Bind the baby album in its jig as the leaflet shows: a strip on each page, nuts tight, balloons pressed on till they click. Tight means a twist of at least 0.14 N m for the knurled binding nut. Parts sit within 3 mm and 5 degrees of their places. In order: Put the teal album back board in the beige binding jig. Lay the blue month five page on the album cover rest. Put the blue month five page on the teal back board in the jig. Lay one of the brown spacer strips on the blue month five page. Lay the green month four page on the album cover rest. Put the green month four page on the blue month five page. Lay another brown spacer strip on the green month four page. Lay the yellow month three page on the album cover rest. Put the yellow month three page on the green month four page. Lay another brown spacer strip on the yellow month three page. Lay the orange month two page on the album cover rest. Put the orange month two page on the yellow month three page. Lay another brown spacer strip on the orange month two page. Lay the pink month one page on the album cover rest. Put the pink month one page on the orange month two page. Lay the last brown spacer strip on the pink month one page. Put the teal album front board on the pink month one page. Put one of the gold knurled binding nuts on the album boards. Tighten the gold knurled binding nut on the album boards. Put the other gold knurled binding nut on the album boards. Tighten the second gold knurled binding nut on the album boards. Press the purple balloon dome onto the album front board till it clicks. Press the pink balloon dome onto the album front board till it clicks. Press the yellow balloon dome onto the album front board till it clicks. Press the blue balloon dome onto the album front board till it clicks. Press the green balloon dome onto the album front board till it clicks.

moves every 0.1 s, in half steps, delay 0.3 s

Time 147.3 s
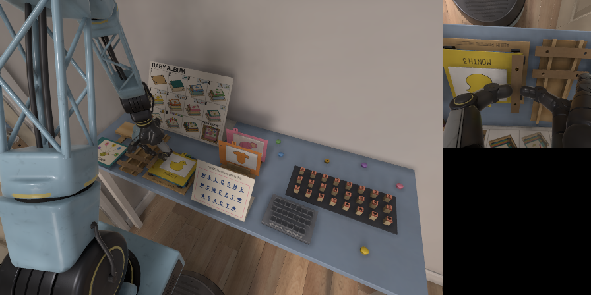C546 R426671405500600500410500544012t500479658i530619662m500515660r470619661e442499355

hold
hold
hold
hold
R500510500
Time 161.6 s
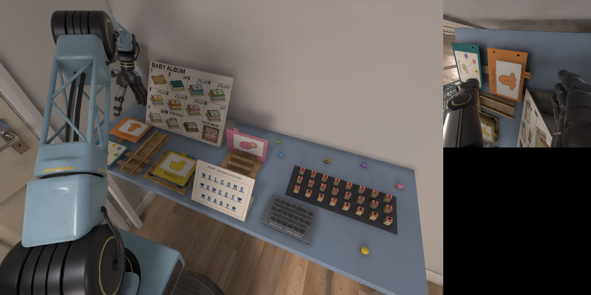C546 R383657474489596473531529590152t500408676i530591678m500590678r470590678e417545390

R493508477517406506500
R496508473517406506500
R496508473517406506500
R495508475515406506500
R497506477515406506500
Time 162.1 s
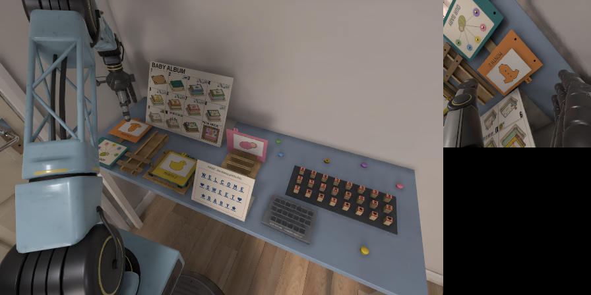C546 R382657468500599487454511588152t500407676i530591678m500590678r470590678e418531383

R500506482511406506500
R502506486506406503500
R503506490502406502500
R503506492500406500500
R503504490500404500500
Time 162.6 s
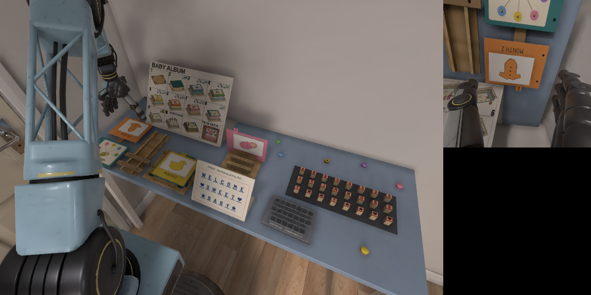C546 R381659463500600500402500519152t500407676i530591678m500590678r470590678e428525380

R501506490498404500500
R503506492498406500500
R505506495498410500500
R503504494500428502500
R501502496500448502500e531514506
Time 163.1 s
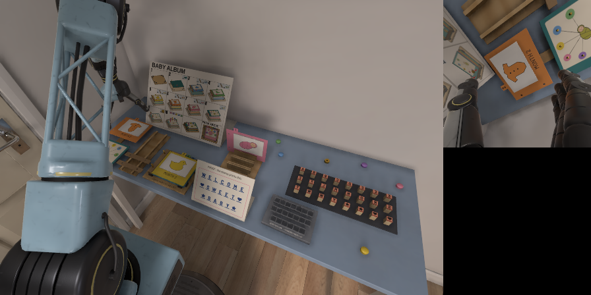C546 R382661460501600500424501435152t500407676i530591678m500590678r470590678e438528382

R501502496500472500500
R500500498500490500500
hold
hold
R491520505498500500500t500501500i500499500m500499500r500499500
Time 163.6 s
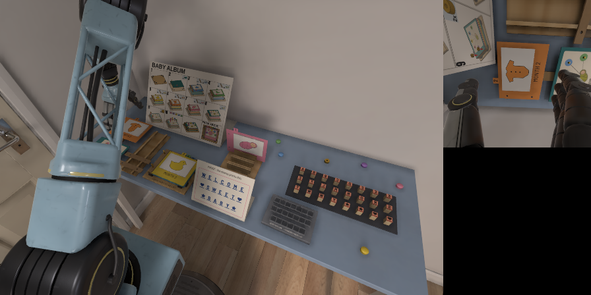C546 R382662459500600500458500409152t500407676i530591678m500590678r470590678e444531383

R481540507498498502500t500503501
R477550509498498502500t500501500i500499500
R481544507498498502500t500502500i500499500m500499500r500499500
R488536502t500499499m500500499r500500499
R496530501m500501500
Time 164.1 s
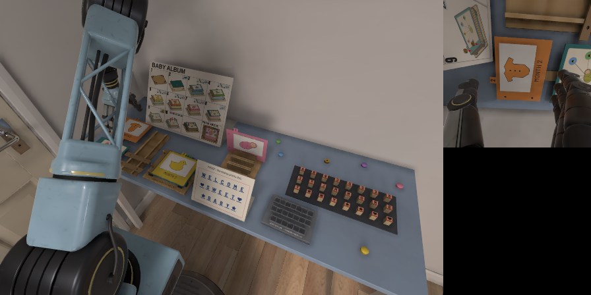C546 R379668461499600499458499409152t500409677i530589678m500589678r470589678e442537387

R500526500m500501500r500501500
R500524500
hold
R500504500
hold
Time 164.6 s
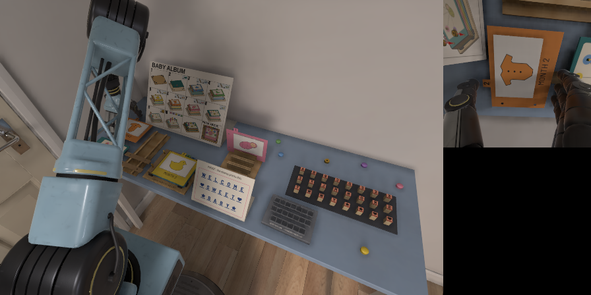C546 R377677461499600498459498409152t500409676i530589678m500590678r470590678e440542390

hold
Rt500504500i500497500m500497500r500497500
Rt500507500i500494500m500493500r500493500
Rt500510500i500491500m500491500r500491500
Rt500508500i500494500
Rt500501501i500501500m500501500r500501500
Rt500503502i500500501m500501501
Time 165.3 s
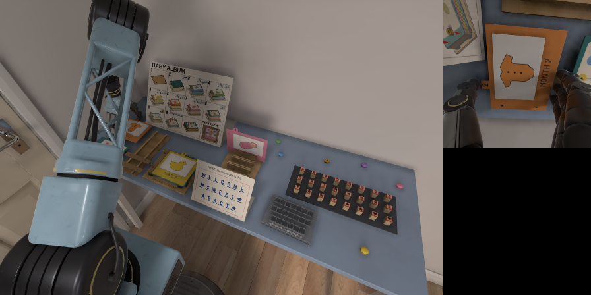C546 R377677461499600498459498409147t500414676i530584679m500584678r470584679e440543390

Rr500501501
Rt500505501i500496501m500497501r500497501
hold
Rm500496500
Rm500497500r500498500
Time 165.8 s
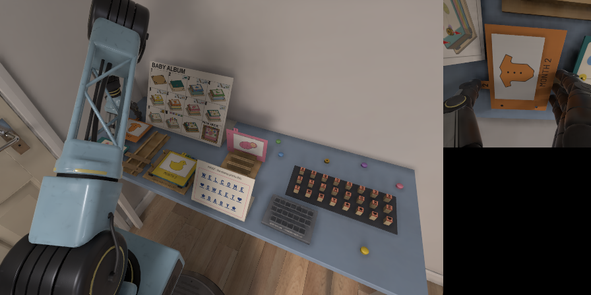C546 R377677461499600498459498409143t500416676i530582679m500582679r470582679e440543390

R500486498
R499464494t500505501
R502450482
R509452467
R522464444
R537472422
R557482411
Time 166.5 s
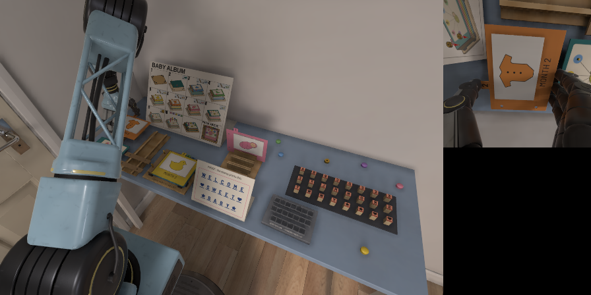C546 R378669458499600499459498409142t500416676i530582679m500582678r470582678e442535386

R573490411
R582498416498502500500
R584498417
R586498417
R586500417498502500500
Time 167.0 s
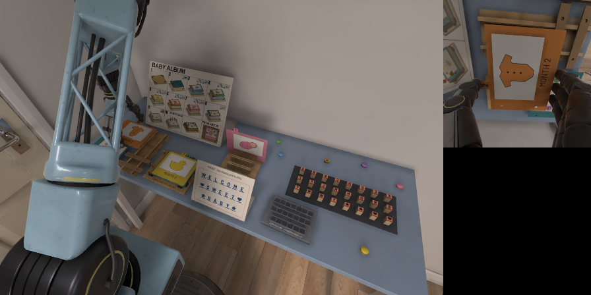C546 R393665436499600499458499409142t500416676i530582679m500582678r470582678e453518373

R588502421
R589502425
R594504432
R599506439
R600508445
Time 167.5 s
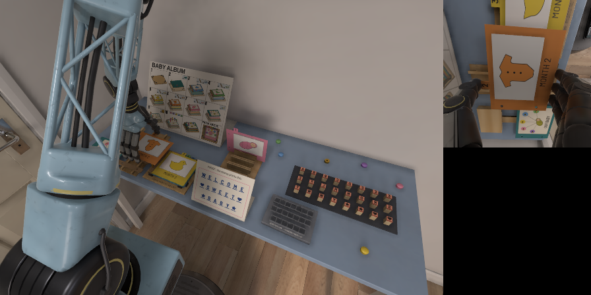C546 R417665414499600499457499410142t500416676i530582679m500582678r470582678e464506358

R595508453
R578506462
R554504475
R532502484
R517502490
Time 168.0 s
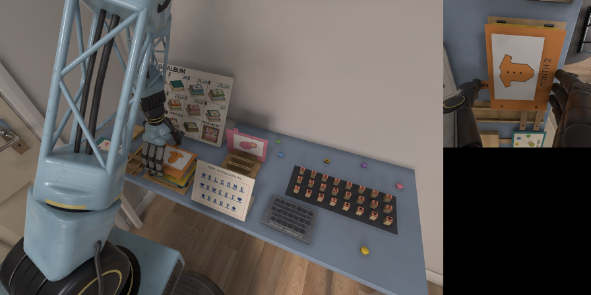C546 R441667400499600499457499410142t500416676i530582679m500582678r470582678e476501347

R511500495498502500500
R504500499
hold
hold
hold
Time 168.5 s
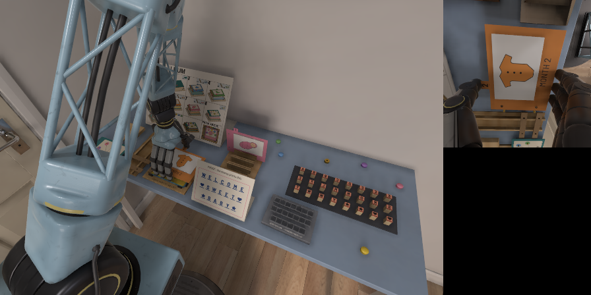C546 R447667398499600498457498410142t500416676i530582679m500582678r470582678e479501345

hold
R490500503
R481500505500498498500
R475502509
R475502509
R479502507
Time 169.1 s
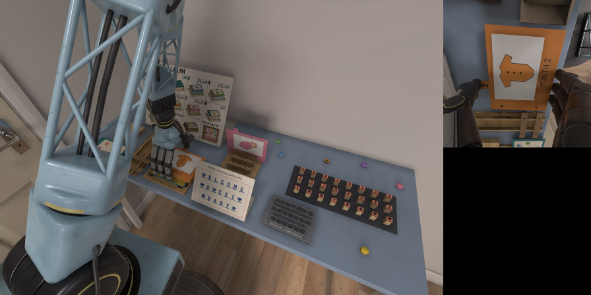C546 R445667398499600498457498410142t500416676i530582679m500582678r470582678e477501346

R485502506
R491504505
R496504501
R498508500
R500510500
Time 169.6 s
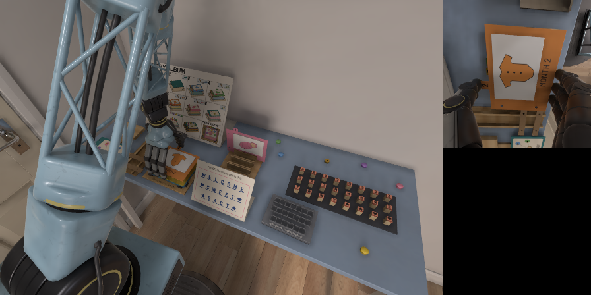C546 R440668400500600498457498410142t500416676i530582679m500582678r470582678e474502349

R500514500
R500514500
R500512500
R500508500
R500506498500500498500
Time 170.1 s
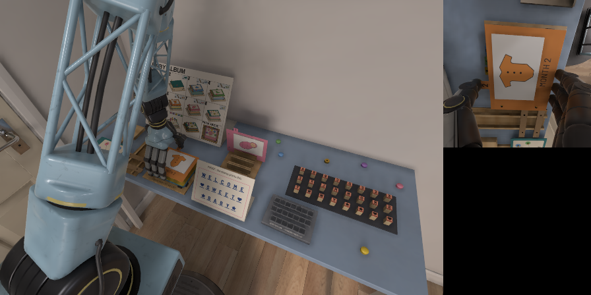C546 R440671400500600498457498410142t500416676i530582679m500582678r470582678e474504351

hold
hold
hold
hold
hold
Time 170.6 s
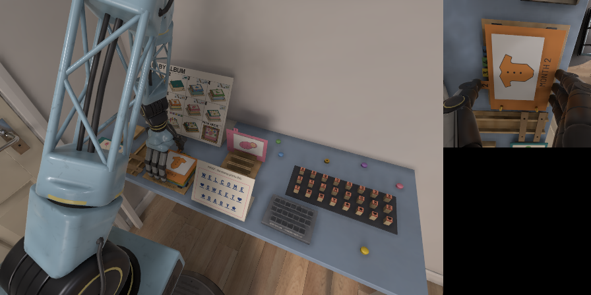C546 R439673400501600498457499410142t500416676i530582679m500582678r470582678e473505353

R500506500
R500512500t500503501i500498500
Rt500501500i500499500m500499500r500499500
R500500500t500499500i500501500m500501500r500501500
R500496500
R500496500t500499500i500501500m500501500r500502500
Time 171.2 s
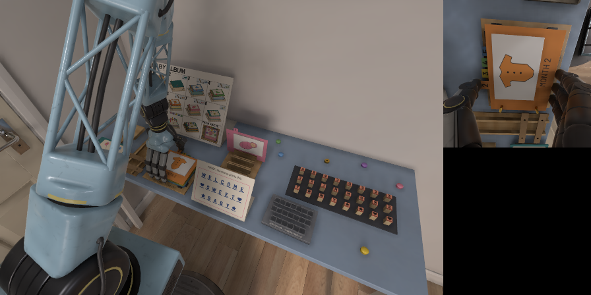C546 R440674400501600498457498409143t500416676i530583678m500582678r470582678e473506354

R500496500t500499500i500501500m500501500
R500492500t500497500i500503500m500503500r500503500
R500472500t500495500i500505500m500505500r500505500
R500450498r500504500
R499444494502500500500t500497500
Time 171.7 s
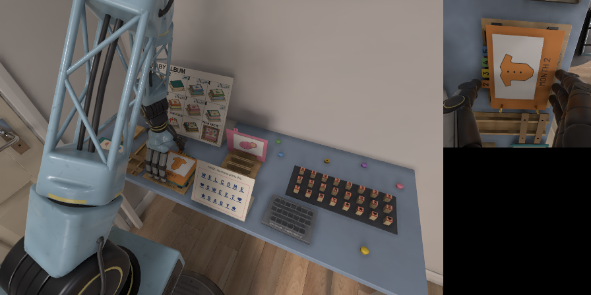C546 R440674400501600498457499410147t500414676i530584678m500584678r470584678e473505353

R497452490504500501500
R497472492
hold
hold
hold
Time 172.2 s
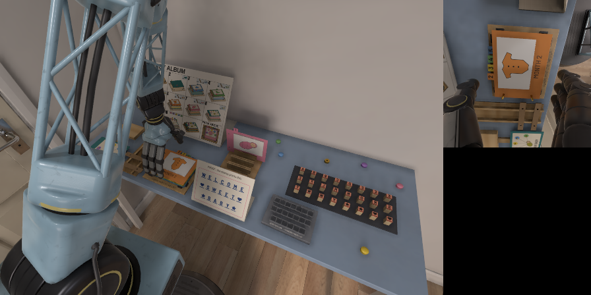C546 R439662399501600500457501410152t500409675i530589678m500589678r470589678e472497342

hold
Ri500506498r500506498
Rt500499500i500518492m500501500r500518492
Ri500520490r500520490
Ri500523486m500501500r500523486
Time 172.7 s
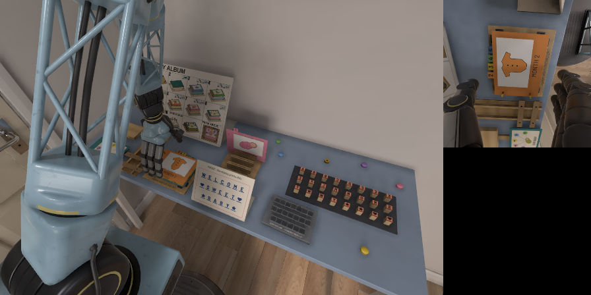C546 R439662399501600500457500409152t500409675i530589678m500589678r470589678e473497343

Ri500519487r500519487
Ri500515489r500514489
Rr500508493
hold
R496500501t500503500m500497500
